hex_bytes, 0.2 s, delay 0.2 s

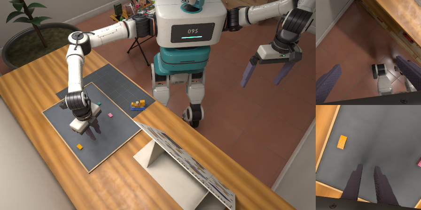R -292 809 438, 1 100 1, 47 -1 88, 27. L 408 566 541, 0 100 0, -99 0 -10, 128. Base. Camera 1665, 0 80 60, 100 0 0

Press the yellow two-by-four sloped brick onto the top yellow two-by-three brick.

8976B88728138138E2CA8800800800800800800000800800800
